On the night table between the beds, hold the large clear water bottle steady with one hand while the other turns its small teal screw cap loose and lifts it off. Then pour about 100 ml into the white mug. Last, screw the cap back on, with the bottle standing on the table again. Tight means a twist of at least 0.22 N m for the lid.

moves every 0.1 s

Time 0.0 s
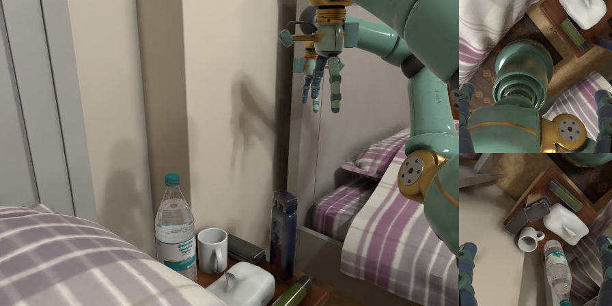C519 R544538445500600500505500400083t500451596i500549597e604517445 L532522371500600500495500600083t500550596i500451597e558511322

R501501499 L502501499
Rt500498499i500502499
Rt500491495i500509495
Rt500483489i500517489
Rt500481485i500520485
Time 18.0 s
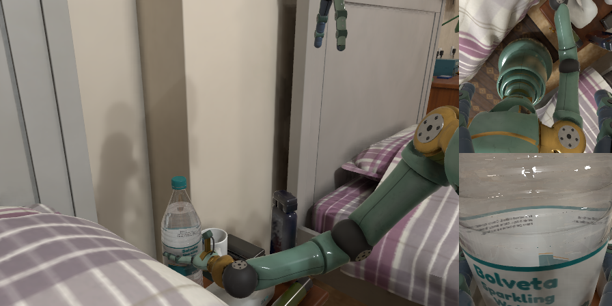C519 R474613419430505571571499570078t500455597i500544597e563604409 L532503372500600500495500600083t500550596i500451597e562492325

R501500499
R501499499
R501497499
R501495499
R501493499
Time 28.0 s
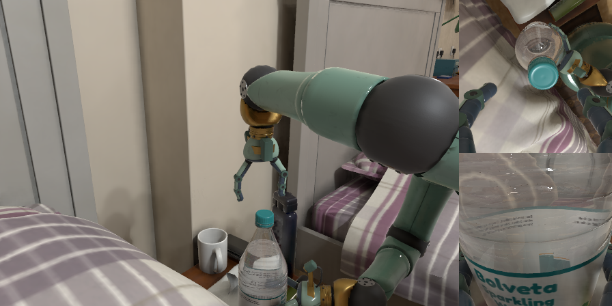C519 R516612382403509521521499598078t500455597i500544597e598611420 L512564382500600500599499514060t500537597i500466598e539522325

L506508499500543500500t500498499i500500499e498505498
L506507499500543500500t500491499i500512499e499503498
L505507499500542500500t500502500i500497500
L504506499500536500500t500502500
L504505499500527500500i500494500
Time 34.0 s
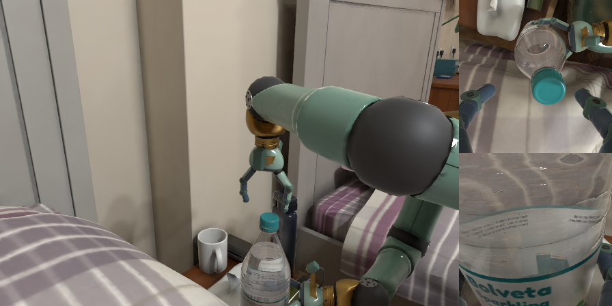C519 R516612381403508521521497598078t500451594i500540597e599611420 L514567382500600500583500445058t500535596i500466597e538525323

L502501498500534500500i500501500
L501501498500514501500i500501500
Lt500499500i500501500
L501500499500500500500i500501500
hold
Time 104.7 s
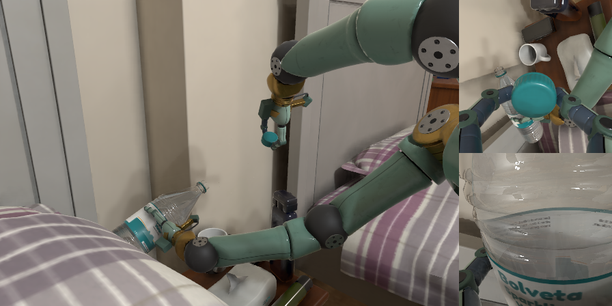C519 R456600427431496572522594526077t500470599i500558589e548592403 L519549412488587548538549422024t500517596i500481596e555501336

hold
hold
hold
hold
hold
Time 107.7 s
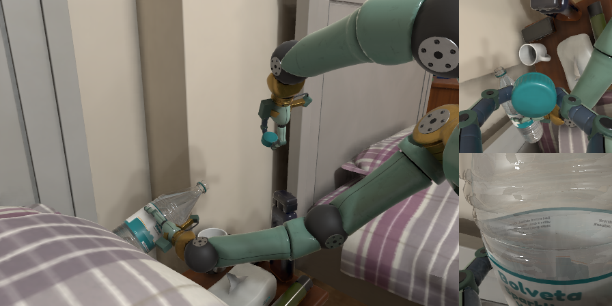C519 R456600427431496572522594526077t500470599i500558589e548592403 L519549412488587548538549422024t500517596i500481596e555501336

hold
hold
hold
hold
hold
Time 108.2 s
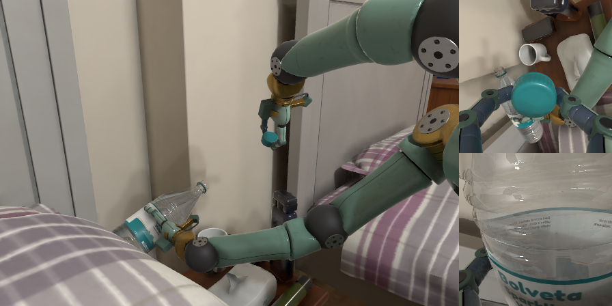C519 R456600427431496572522594526077t500470599i500558589e548592403 L519549412488587548538549422024t500517596i500481596e555501336

hold
hold
hold
hold
hold
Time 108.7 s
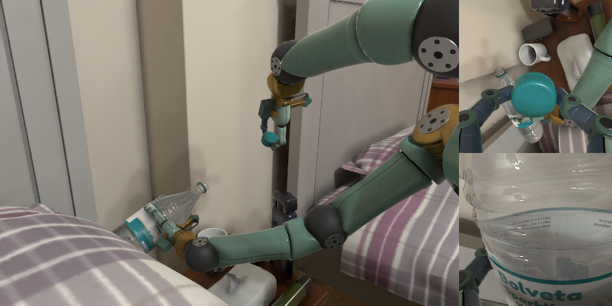C519 R456600427431496572522594526077t500470599i500558589e548592403 L519549412488587548538549422024t500517596i500481596e555501336

R501498500499500502500
hold
R501498499499500503500
hold
R501498499499500503500
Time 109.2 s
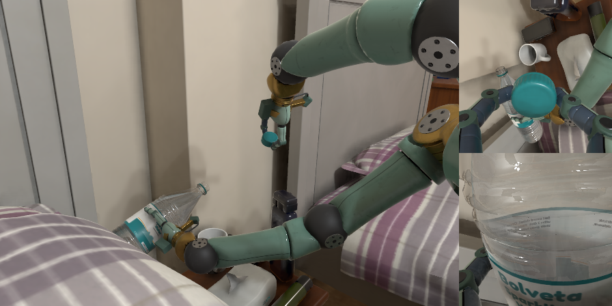C519 R456601427431496572521594525077t500470599i500558589e548592403 L519549412488587548538549422024t500517596i500481596e555501336

R501499499498500503500
hold
R501498499499499503500
R501498499499499503500
R501499500499500503500
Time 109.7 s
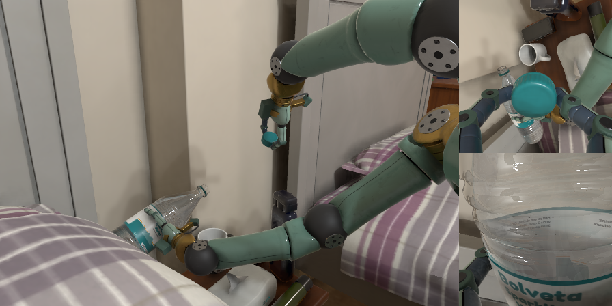C519 R456602427430495572518595524077t500470599i500558589e548592403 L519549412488587548538549422024t500517596i500481596e555501336

hold
R501498499499500502500
R501498499498500502500
R501498499
R501498499499500502500
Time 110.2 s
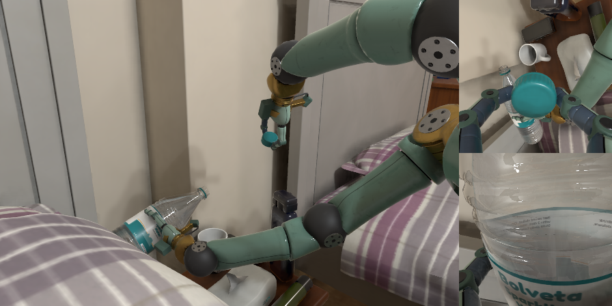C519 R455602427431495572517596523077t500470599i500558589e547591402 L519549412488587548538549422024t500517596i500481596e555501336

hold
R501497499499500503500
hold
hold
R502498500
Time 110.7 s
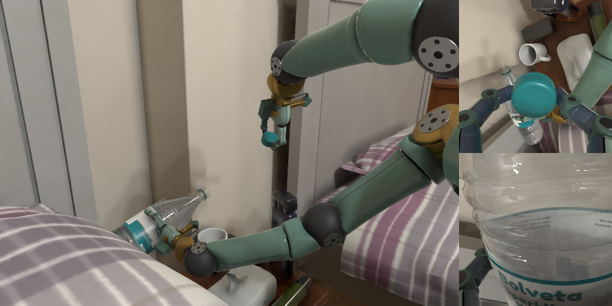C519 R455602426431494572515596522077t500470599i500558589e547591402 L519549412488587548538549422024t500517596i500481596e555501336

R502499500499500502500
hold
R501497499499500502500
hold
hold
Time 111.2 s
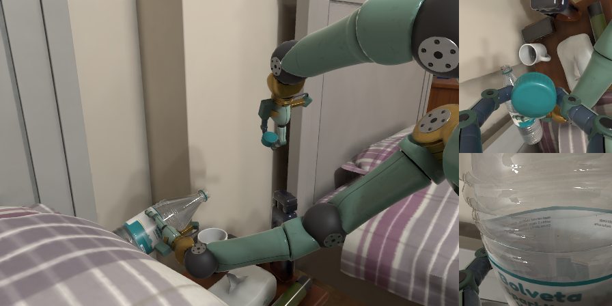C519 R455603426431494572515596522077t500470599i500558589e547591402 L519549412488587548538549422024t500517596i500481596e555501336

R501498499
hold
hold
R501496500499500503500
R501497500
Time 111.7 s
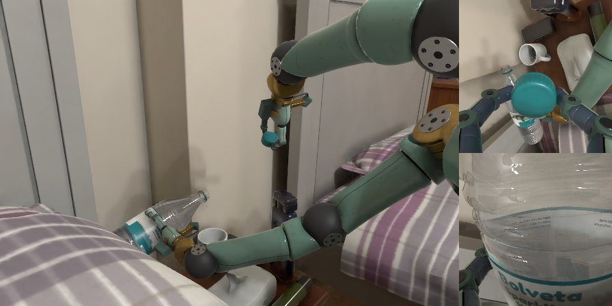C519 R455603426431494572514597521077t500470599i500558589e547590402 L519549412488587548538549422024t500517596i500481596e555501336

hold
hold
R501497499
R501498499499500502500
hold
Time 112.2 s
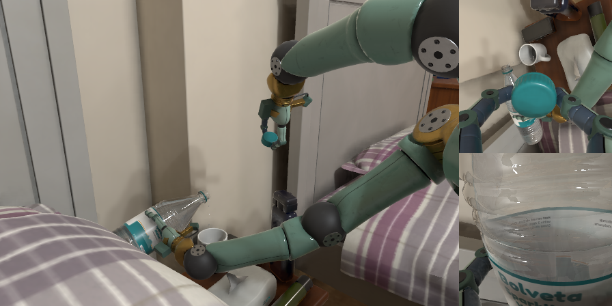C519 R455603426431494572514597521077t500470599i500558589e546590402 L519549412488587548538549422024t500517596i500481596e555501336

R501496499499500503500
hold
hold
hold
R502497499499499502500
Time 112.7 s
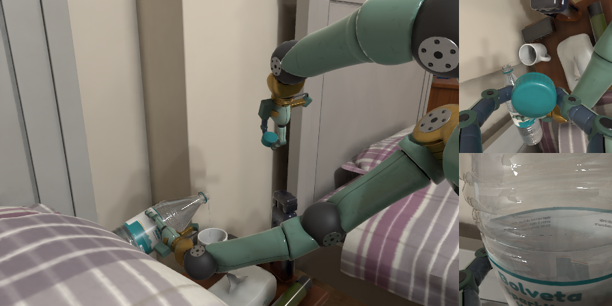C519 R455603426431493572512597521077t500470599i500558589e546590402 L519549412488587548538549422024t500517596i500481596e555501336

hold
R501496500499500502500
hold
hold
hold
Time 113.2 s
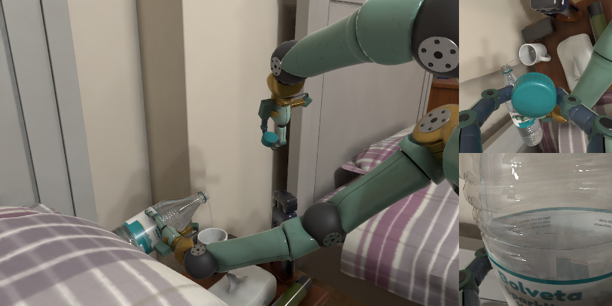C519 R455603426430493572512597520077t500470599i500558589e546590402 L519549412488587548538549422024t500517596i500481596e555501336

hold
hold
R502497500
hold
hold
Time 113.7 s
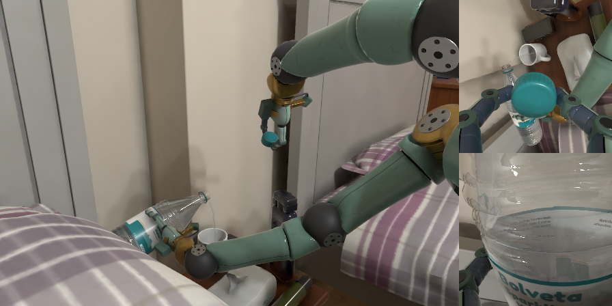C519 R455603426430493572512597520077t500470599i500558589e547591402 L519549412488587548538549422024t500517596i500481596e555501336

hold
hold
R501496499
R501496499499500502500
R502496499499500503500
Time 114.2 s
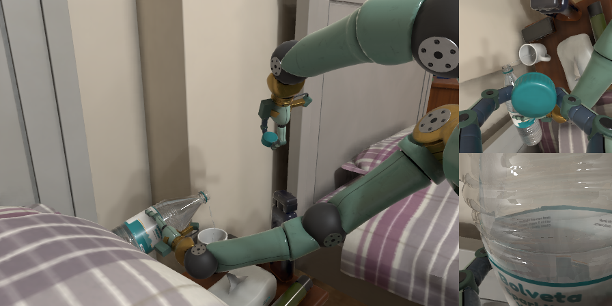C519 R455603426430493572512597520077t500470599i500558589e547591402 L519549412488587548538549422024t500517596i500481596e555501336

hold
R501497500
R501497500499500502500
hold
hold
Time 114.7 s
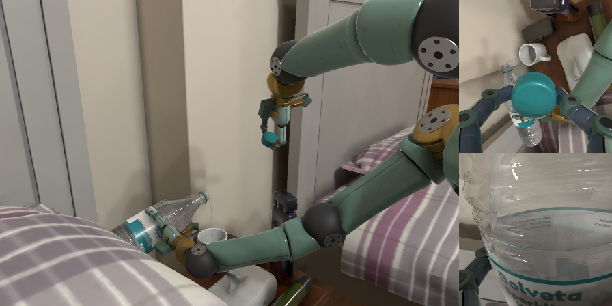C519 R455602426431493572510598520077t500470599i500558589e547591402 L519549412488587548538549422024t500517596i500481596e555501336

R501497499499500502500
hold
R501496499
R501496499499500503500
hold
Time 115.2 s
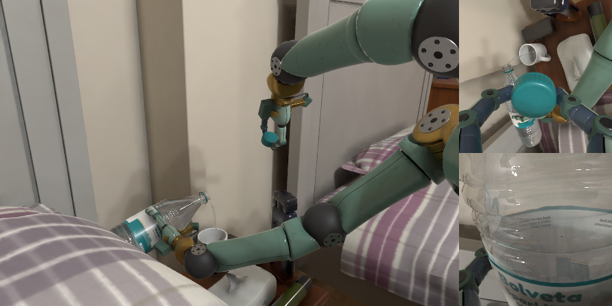C519 R455602426431492572509598519077t500470599i500558589e547590402 L519549412488587548538549422024t500517596i500481596e555501336

hold
hold
hold
hold
R501496500499500502500
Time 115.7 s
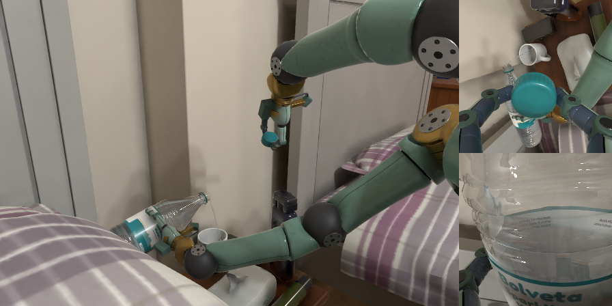C519 R455602426431492572509598519077t500470599i500558589e547590402 L519549412488587548538549422024t500517596i500481596e555501336

hold
hold
R502497499499500503500
hold
hold
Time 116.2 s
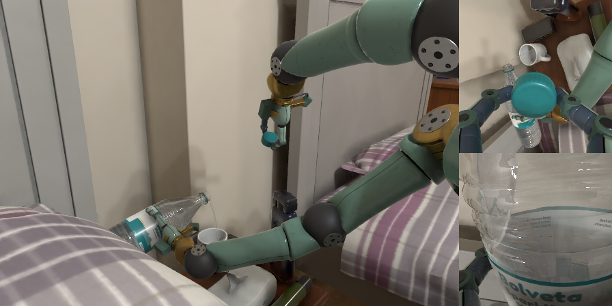C519 R455602426431492572508598519077t500470599i500558589e547590402 L519549412488587548538549422024t500517596i500481596e555501336

R501496500499500502500
hold
R501497499499500502500
R501497499
R501496499499500502500
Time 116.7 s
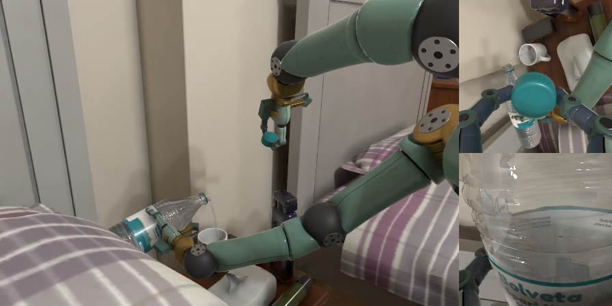C519 R455602426431492572507598518077t500470599i500558589e547590402 L519549412488587548538549422024t500517596i500481596e555501336

R501496500499500503500
hold
hold
R502497499
R502498499499500501500
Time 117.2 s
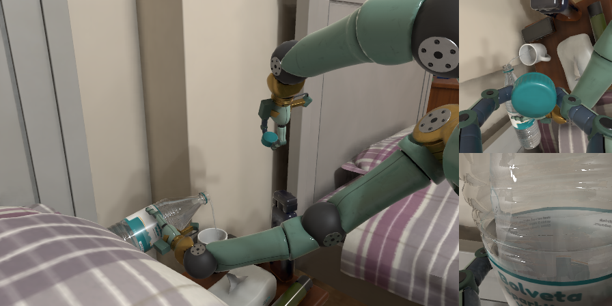C519 R455601426431491572506598518077t500470599i500558589e547590402 L519549412488587548538549422024t500517596i500481596e555501336

R501499500500500500500
R501499500501500498500
R502499499501500498500
R502499499502500498500
R502499500502500498500
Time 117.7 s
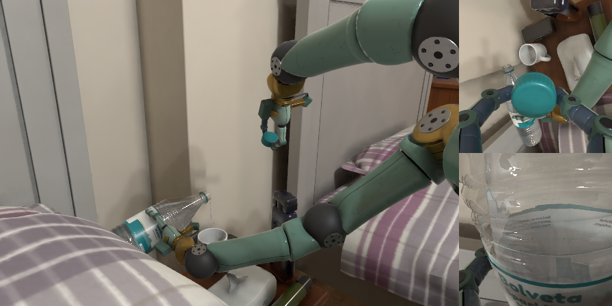C519 R456603426430493571512597521077t500470599i500558589e547591402 L519549412488587548538549422024t500517596i500481596e555501336

R502497500501500498500
R501495500501501499500
R501494500500501500500
R501495500500500500500
hold
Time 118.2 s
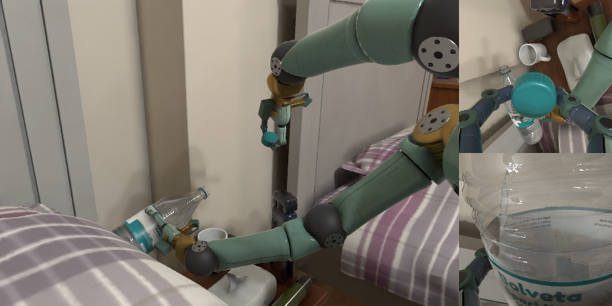C519 R456602427431495572517596523077t500470599i500558589e547591402 L519549412488587548538549422024t500517596i500481596e555501336

hold
hold
hold
hold
hold
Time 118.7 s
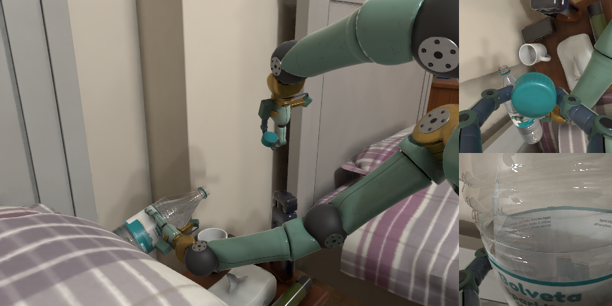C519 R456602427431495572517596523077t500470599i500558589e547591402 L519549412488587548538549422024t500517596i500481596e555501336

hold
hold
hold
hold
hold
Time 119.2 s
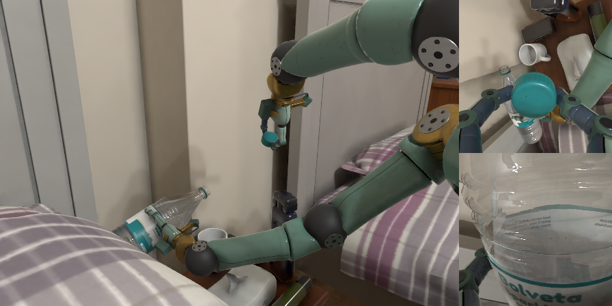C519 R456602427431495572517596523077t500470599i500558589e547591402 L519549412488587548538549422024t500517596i500481596e555501336

hold
hold
hold
hold
hold
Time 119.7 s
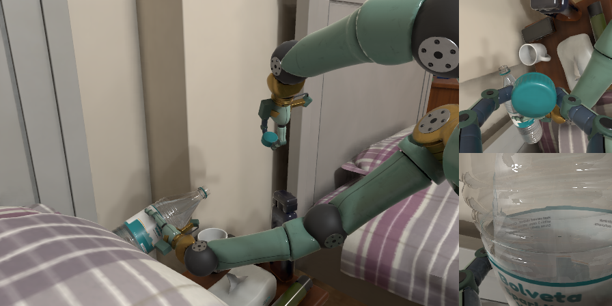C519 R456602427431495572517596523077t500470599i500558589e547591402 L519549412488587548538549422024t500517596i500481596e555501336

hold
hold
hold
hold
hold
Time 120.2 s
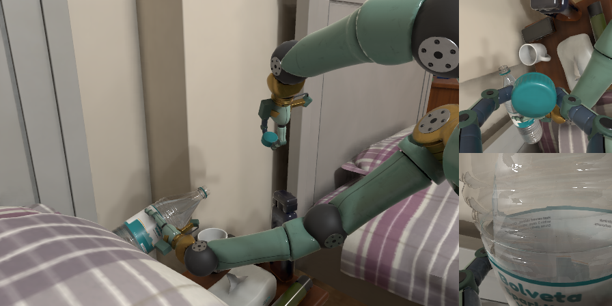C519 R456602427431495572517596523077t500470599i500558589e547591402 L519549412488587548538549422024t500517596i500481596e555501336

hold
hold
hold
hold
hold
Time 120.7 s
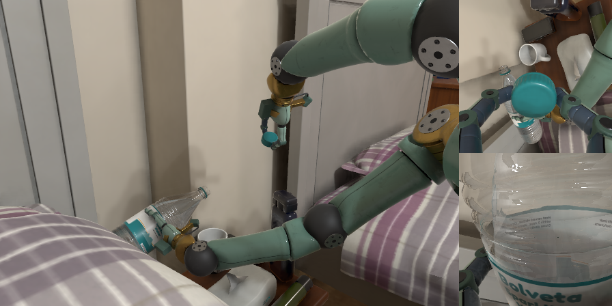C519 R456602427431495572517596523077t500470599i500558589e547591402 L519549412488587548538549422024t500517596i500481596e555501336

hold
hold
hold
hold
hold
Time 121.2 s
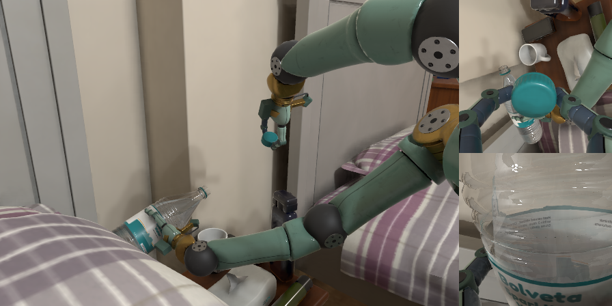C519 R456602427431495572517596523077t500470599i500558589e547591402 L519549412488587548538549422024t500517596i500481596e555501336

hold
hold
hold
hold
hold
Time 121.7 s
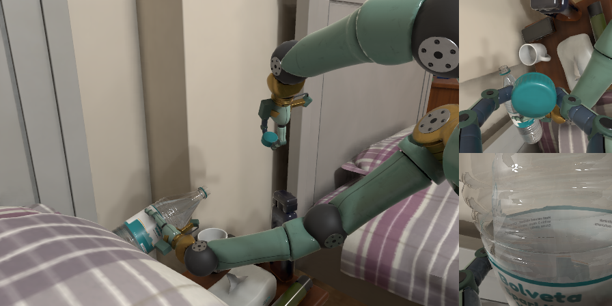C519 R456602427431495572517596523077t500470599i500558589e547591402 L519549412488587548538549422024t500517596i500481596e555501336

hold
hold
hold
hold
hold
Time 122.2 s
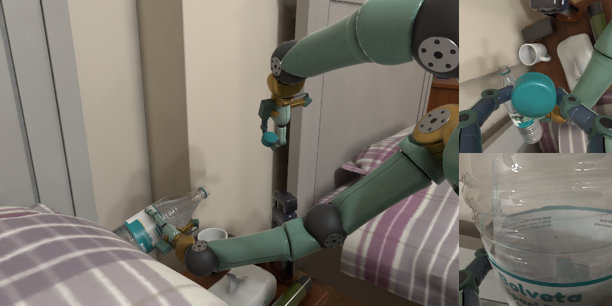C519 R456602427431495572517596523077t500470599i500558589e547591402 L519549412488587548538549422024t500517596i500481596e555501336

hold
hold
hold
Lt500472483i500539473
hold
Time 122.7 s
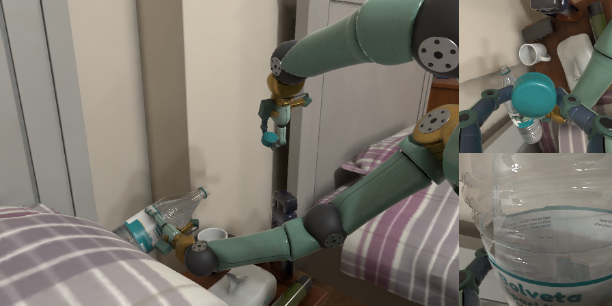C519 R456602427431495572517596523077t500470599i500558589e547591402 L519549412488587548538549422024t500517596i500481596e555501336

hold
hold
hold
hold
R502498499499500502500
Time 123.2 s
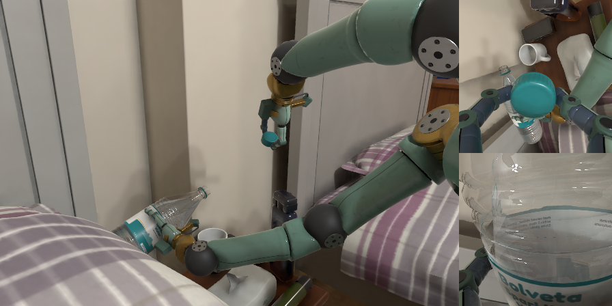C519 R456602427431495572517596523077t500470599i500558589e547591402 L519549412488587548538549422024t500516596i500481596e555501336

R502499499498500503500
R501499499498500504500
R501499499498500505500
R502498500498500505500
R502497500498500505500
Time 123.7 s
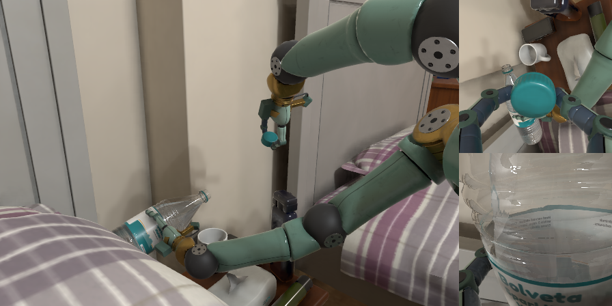C519 R456603427431493572512597521077t500470599i500558589e547591402 L519549412488587548538549422024t500516596i500481596e555501336

R501496500498500505500
R501495500497500504500
R501495499497499504500
R502495499498499504500
R502495499499500504500
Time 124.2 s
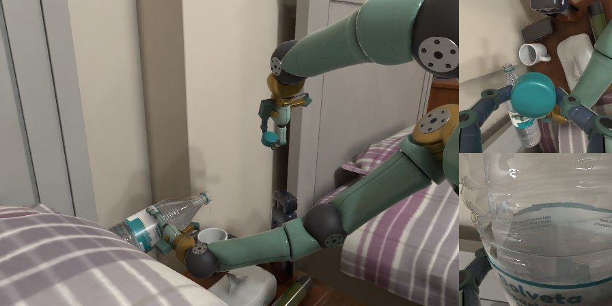C519 R456602426430492571507598518077t500470599i500558589e547591402 L519549412488587548538549422024t500516596i500481596e555501336

R501496500
hold
R501497499499500502500
hold
hold
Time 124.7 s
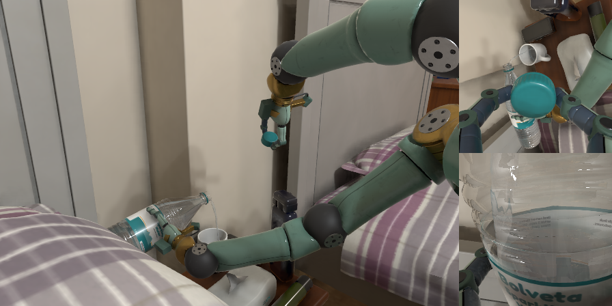C519 R456601426431491572506598518077t500470599i500558589e547591402 L519549412488587548538549422024t500516596i500481596e555501336

hold
R501498500500500500500
R501500500501500498500
R502500500501500498500
R502500500501500498500
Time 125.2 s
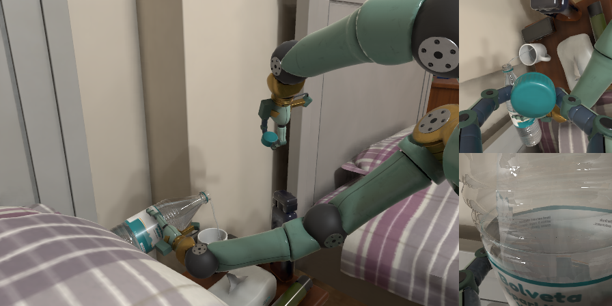C519 R456602427430493572510598519077t500470599i500558589e547591402 L519549412488587548538549422024t500516596i500481596e555501336

R502498500502501498500
R501496500502501498500
R501495499501500499500
R502495499500500500500
R502496500500500500500
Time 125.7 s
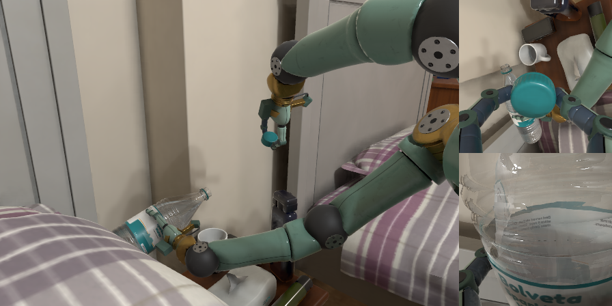C519 R456602427431495572516596523077t500470599i500558589e548592402 L519549412488587548538549422024t500516596i500481596e555501336

R501496500
hold
R501497499
hold
hold
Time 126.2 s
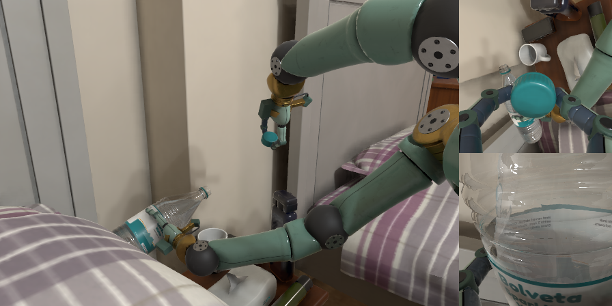C519 R456602427431495572517596523077t500470599i500558589e548592402 L519549412488587548538549422024t500516596i500481596e555501336

hold
hold
hold
hold
hold
